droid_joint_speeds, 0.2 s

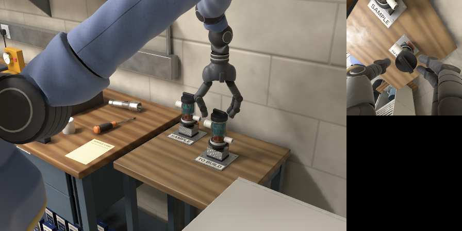R joints -20 132 0 113 -52 26 -155, 616 -592 185, -1 0 -100, 26 -97 0, 68, tips 0 -46 177, 15 45 178, -15 45 178. Torso joints 675. Camera -561 -653 726, 89 16 -43, 17 -98 -2

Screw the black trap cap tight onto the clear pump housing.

[-0.03, -0.02, -0.01, 0.01, 0.02, -0.04, 0.00, 0.62, 0.000, 0.013, 0.000, 0.000, -0.013, 0.000, 0.000, -0.014, 0.000, 0.000]
